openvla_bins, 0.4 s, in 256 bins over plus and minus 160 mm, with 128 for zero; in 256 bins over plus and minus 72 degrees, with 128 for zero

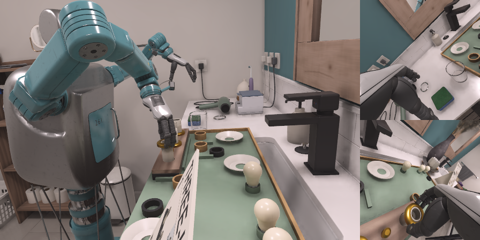R -42 61 714, 9 96 28, 34 23 -91, 51, tips 15 10 124, 24 76 125, 6 76 125. L 10 -194 1170, 9 96 28, -99 6 14, 96, tips 15 12 123, 21 -106 124, 4 -106 125. Base. Camera 368, -9 -96 -28

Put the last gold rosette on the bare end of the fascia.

131 156 136 128 128 128 96 128 128 128 128 128 128 128 128 128 128 128 128 128 128 128 255 128 128 128 128 128 128 128 128 128 128 128 128
